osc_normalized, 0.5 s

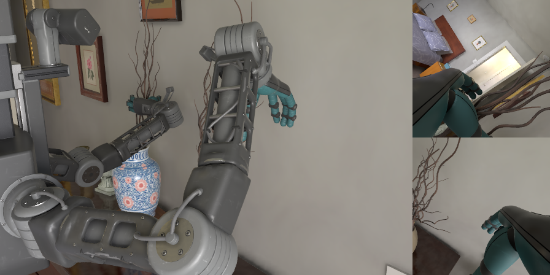R 460 -350 1502, 6 19 -98, 99 14 9, 96, tips 15 -12 123, 21 106 124, 4 106 125, -13 107 122. L 689 548 1380, 56 83 2, 83 -56 -1, 87, tips 15 4 124, 21 -97 125, 4 -97 126, -13 -98 122. Base. Camera -188 -1050 1775, 56 77 -30, 80 -59 -3

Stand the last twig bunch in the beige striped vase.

[0.000, 0.000, 0.000, 0.000, 0.000, 0.000, -1.00, 0.000, 0.000, 0.000, 0.000, 0.000, 0.000, 0.000, 0.000, 0.000, 0.000, 0.000, 0.000, 0.059, 0.102, -0.001, 0.000, 0.000, 0.000, -0.80, 0.000, 0.000, 0.000, 0.000, 0.000, 0.000, 0.000, 0.000, 0.000, 0.000, 0.000, 0.000, 0.000, 0.000, 0.000]
